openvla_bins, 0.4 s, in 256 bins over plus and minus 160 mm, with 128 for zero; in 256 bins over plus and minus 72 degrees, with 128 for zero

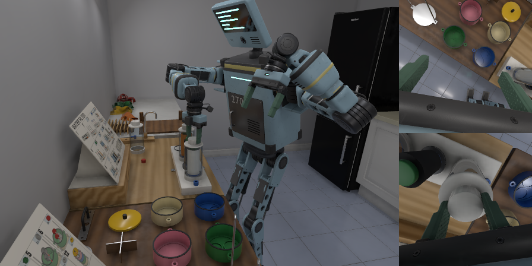R -27 28 1169, -3 94 34, 72 26 -64, 49. L 186 -78 821, -39 92 8, -53 -30 79, 110. Base. Camera 654, 1 -94 -33

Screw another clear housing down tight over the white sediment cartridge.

128 128 128 128 161 140 100 128 128 128 128 128 128 255 128 128 128
